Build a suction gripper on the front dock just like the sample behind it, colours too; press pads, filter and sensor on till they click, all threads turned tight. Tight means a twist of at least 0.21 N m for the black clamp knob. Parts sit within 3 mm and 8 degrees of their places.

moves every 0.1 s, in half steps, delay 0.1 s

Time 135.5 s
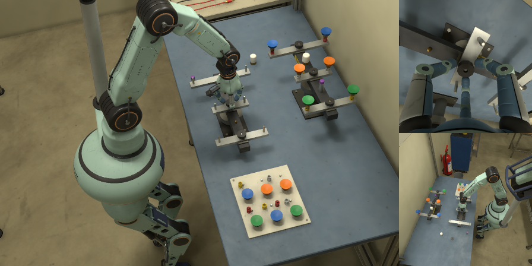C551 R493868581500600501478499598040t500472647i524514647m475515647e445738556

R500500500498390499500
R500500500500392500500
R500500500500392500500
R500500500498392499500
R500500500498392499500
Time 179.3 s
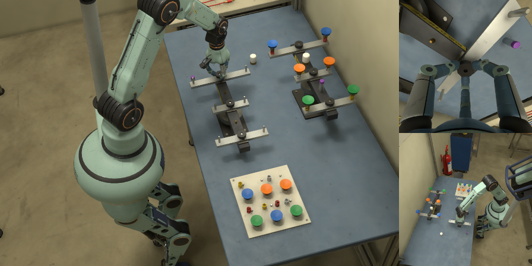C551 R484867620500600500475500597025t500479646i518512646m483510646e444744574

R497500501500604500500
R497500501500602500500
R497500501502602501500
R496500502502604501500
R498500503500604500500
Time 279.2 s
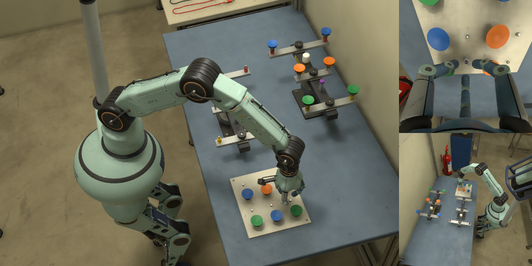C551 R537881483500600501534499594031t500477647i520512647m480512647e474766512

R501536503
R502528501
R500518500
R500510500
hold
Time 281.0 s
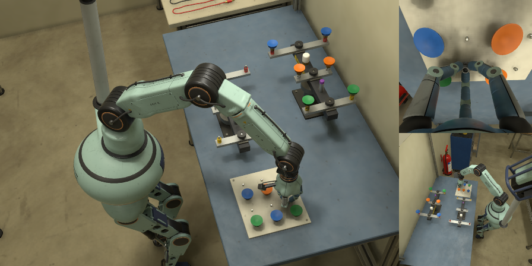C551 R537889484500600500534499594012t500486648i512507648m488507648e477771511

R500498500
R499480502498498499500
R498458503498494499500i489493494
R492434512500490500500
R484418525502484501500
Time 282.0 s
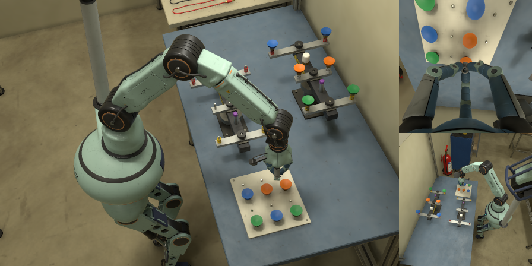C551 R528863499501600500513500599010t500486646i511506646m489506646e462749523

R439466599501474503500
R437472602501476503500
R437478602502476501500
R436482604502474501500i489492494m511492494
R436486604501474503500
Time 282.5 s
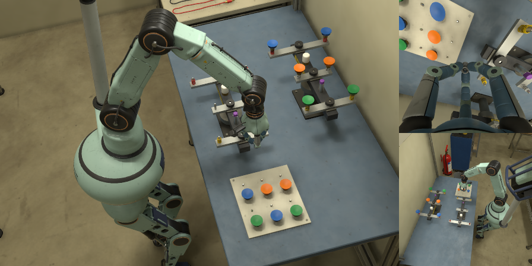C551 R511854525501600499489501599010t500486646i511506646m489506646e445736536

R436490604501476503500
R437494602502476501500
R437494602502474501500
R435496606503474502500
R434498607503474502500
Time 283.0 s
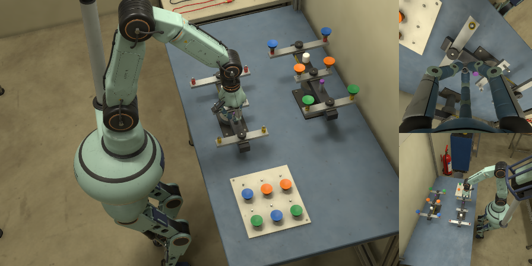C551 R494851553501600499466501594010t500486647i511506647m489506647e431730543

R437502602502476501500
R449514584502480501500
R463524562503484502500
R481526533503490502500
R494522510
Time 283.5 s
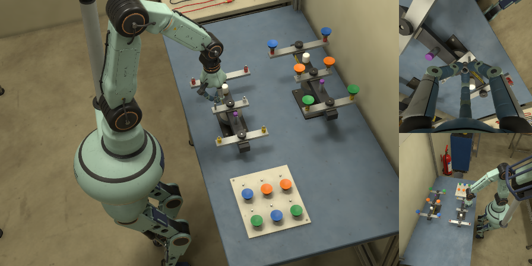C551 R479853576501600499448501585010t500486647i511506647m489506647e426729547

R499514502
hold
hold
hold
Ri490492493m510492493
hold
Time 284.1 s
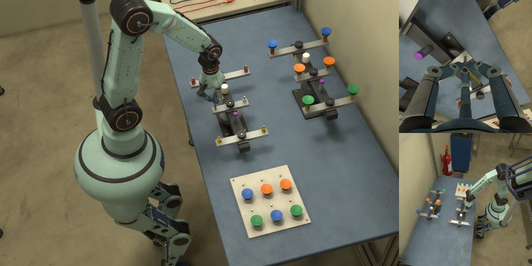C551 R478857577500600500446500584010t500486647i511506647m489506647e428730548

hold
hold
R502502501
R503504502
R502506504
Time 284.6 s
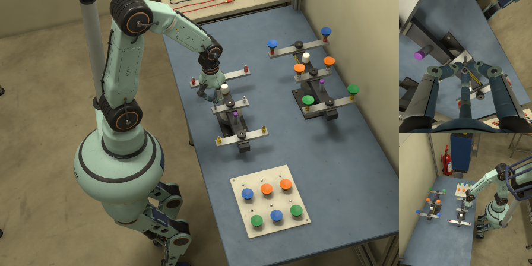C551 R478857578500600500446500584010t500486647i511506646m489506646e428730548

R501506503
R500508500
R500510500
R500512500
R500512500
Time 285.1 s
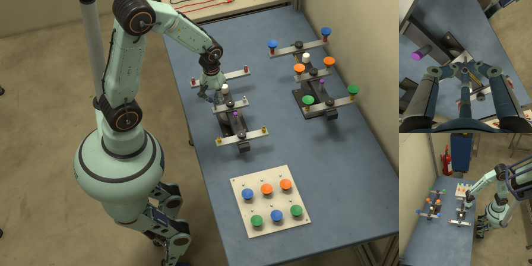C551 R478859578500600500446500584010t500486647i511506646m489506646e430731549

R500512500
R500510500
R500510500
R500510500
R500510500
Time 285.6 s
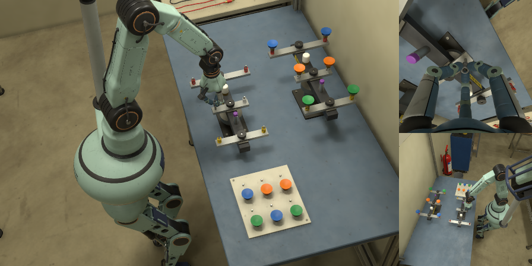C551 R478862578500600500446500584010t500486647i511506646m489506646e432732551

R500512500
R500512500t500511494i491492494m509492494
R500510500
R500510500
R500512500
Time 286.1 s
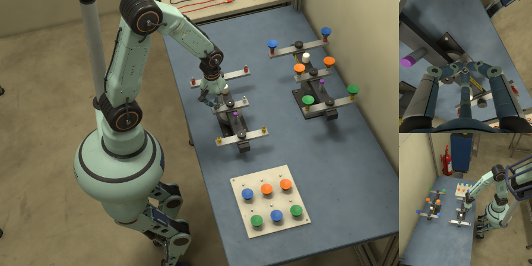C551 R478865578500600500446500584010t500486646i511506646m489506646e434733552

R500512500
R500508500
hold
hold
Rt500508496i493494496m507494496
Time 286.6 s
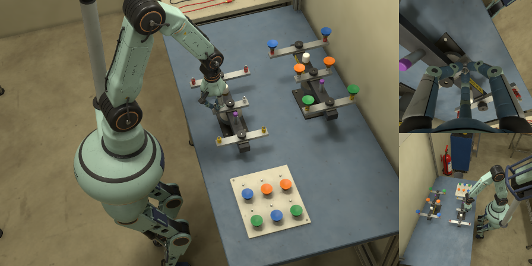C551 R478867578500600500446500584010t500486646i511506646m489506646e436734553

Rt500503499i497498499m502498499
Rt500499500i501501500m499501500
Rt500497500i503502500m497502500
Rt500495500i504502500m496502500
Rt500483500i515509500m484509500
Rt500481500i517510500m482510500
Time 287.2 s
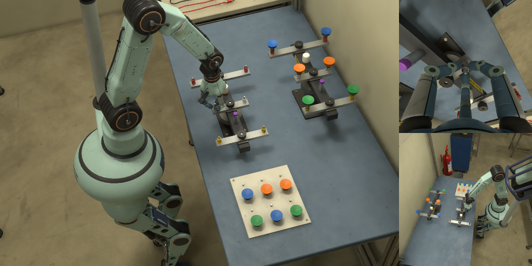C551 R478867578500600500446500584019t500481647i515508647m486508647e436734553

Rt500486500m486508500
hold
hold
hold
hold
R500496500
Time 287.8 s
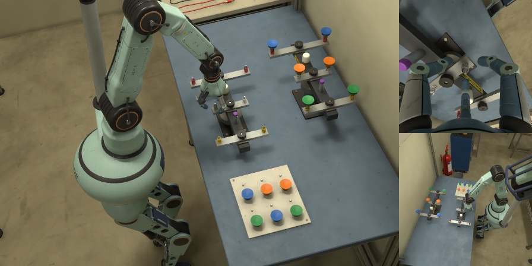C551 R478867578500600500446500584055t500465647i531517647m470517647e436734553

R500478500
R503458495500502500500
R514446474500516500500
R528442445500532500500
R543458414500542500500
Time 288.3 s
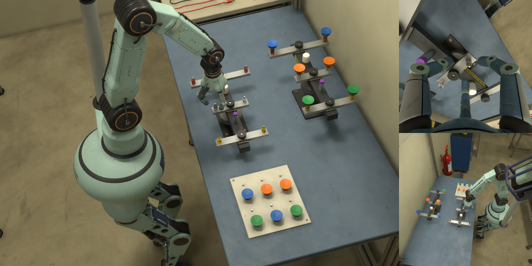C551 R480858574500600501454500589055t500465647i531517647m470517647e430731549

R555478392499548502500
R560492384499550502500
R561500382498550499500
R559504381498548499500
R559504379497550501500
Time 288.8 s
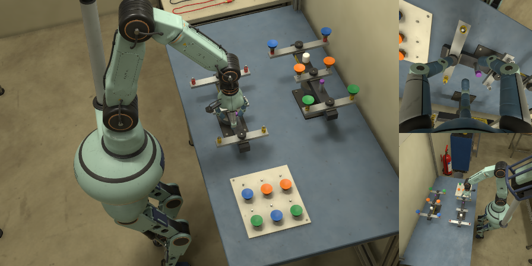C551 R495853545500600502496498600055t500465647i531517647m470517647e432731542

R560508380497550501500
R559514381497550501500
R557520385498550499500
R556530386497550498500
R554546390496550500500
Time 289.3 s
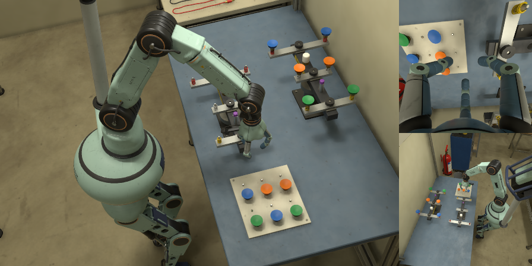C551 R511856514500600502542498591055t500465647i531517647m470517647e446737532

R549560401497548501500
R534572432498542499500
R519576462498534499500
R508558488498518499500
R502534497498508499500
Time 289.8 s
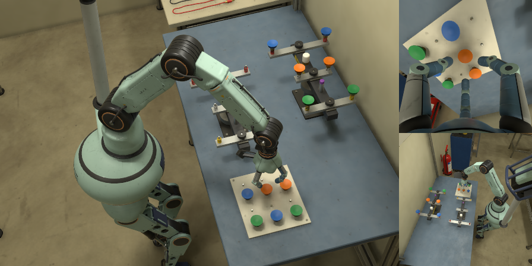C551 R521873495499600501572500569055t500465647i531517647m470517647e463750520

R500514500
hold
R500502500
hold
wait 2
R497512501
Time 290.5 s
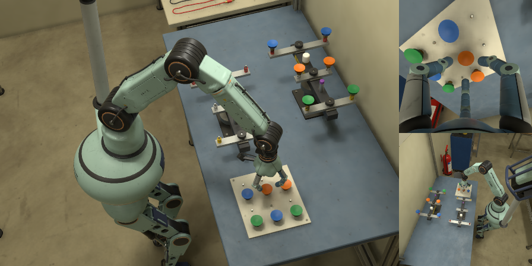C551 R521876495500600501574500568055t500465647i531517647m470517647e465753519

R496524502499500497500
R498534503
R497540501
R500536500
R500528500
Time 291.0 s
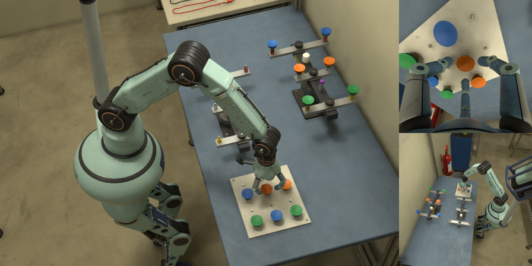C551 R520882495501600500574499568055t500465647i531517647m470517647e468756518

R500518500
R499510502
R500504500
R500502500
hold
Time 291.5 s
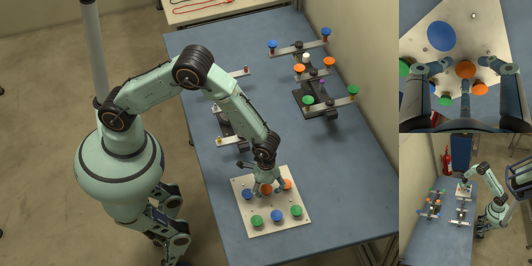C551 R520887495501600500574499568055t500465647i531517647m470517647e470758518

hold
Rt500505500i496498500m505497500
hold
Rt500505500i496498500
Rt500505500i496498500m505497500
Rt500505500i496498500m505497500
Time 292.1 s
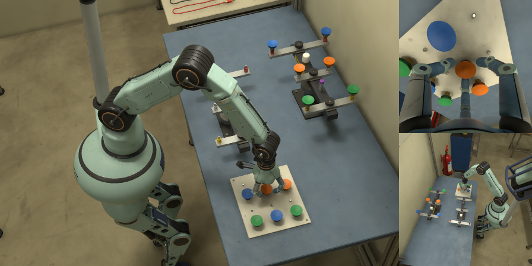C551 R520887495501600500574499568046t500469647i528515647m474515647e470758518

Rt500505500i496498500m505497500
Rt500505500i496498500m501500500
Rt500503499i497498499m504498498
Rt500507497i491495496m510494495
Rt500508496i489493495m513492494
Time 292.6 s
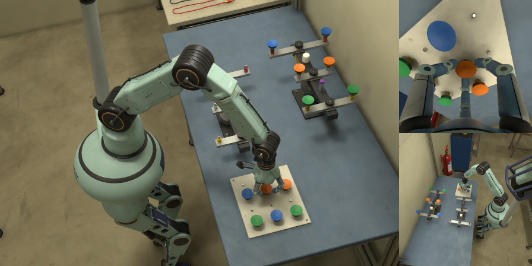C551 R520887495501600500574499568038t500474647i524514647m477514647e470758518

R500496500
R500478500500498500500i490495496m511494496
R501454503500496500500
R499428513500490500500
R496410528500484500500
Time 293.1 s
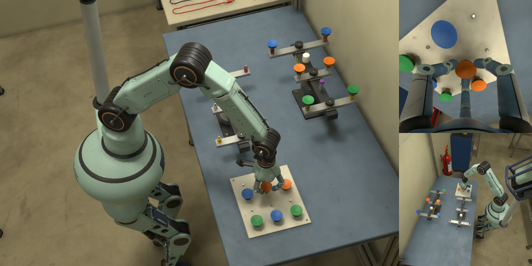C551 R520882495501600500573499569036t500475646i523513646m478513646e467755519

R490406556499480502500t500508497i489494496
R489410581501476503500t500509497i488493495m513493495
R487424601502476501500t500511496i486492494m515492494
R484438613502476501500
R483454620502476501500i485492494m515491494
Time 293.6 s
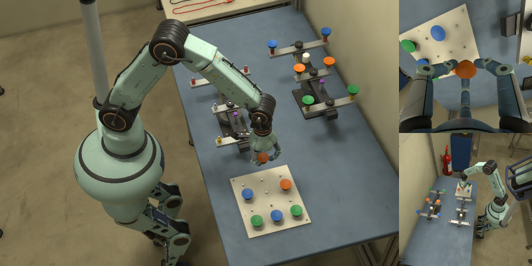C551 R518859513501600500558499581035t500475646i523513646m478513646e453741530

R482466624502476501500
R481476630502476501500
R481482630502476501500
R481486630502476501500
R482490628502476501500
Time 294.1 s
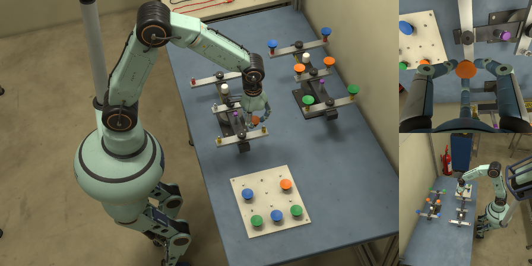C551 R512849546501600500539500592035t500475646i523513646m478512646e443735542

R481494633502474501500
R482500628502476501500
R483512608502480501500
R489524576502484501500
R495528542
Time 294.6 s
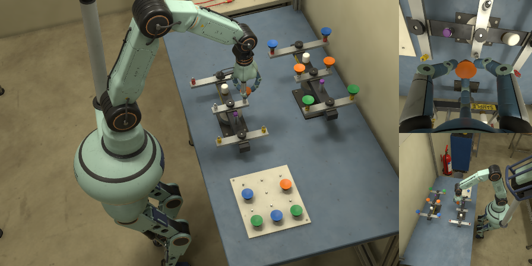C551 R507849579500600499518501598035t500475646i523513646m478512646e442736552

R499524513503496499500
R500512500t500509496i488494495m513493494
R500504500502500501500t500507497i490495496m511494495
hold
hold
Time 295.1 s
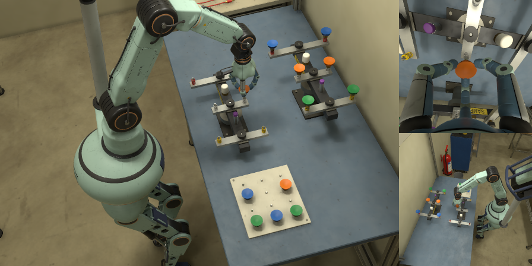C551 R507853584500600501513499599035t500475646i523513646m478512646e445738555

hold
R500502500
R501506503
R501510503
R502510501
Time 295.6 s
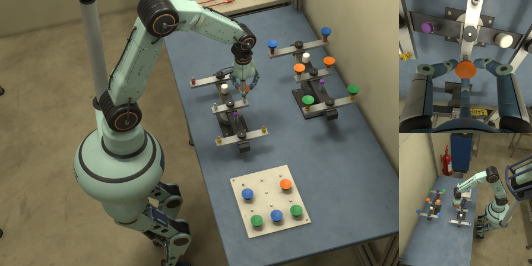C551 R507854585500600501513499599035t500475646i523513646m478512646e446738555

R500510500
R500510500
R500510500
R500510500
R500512500
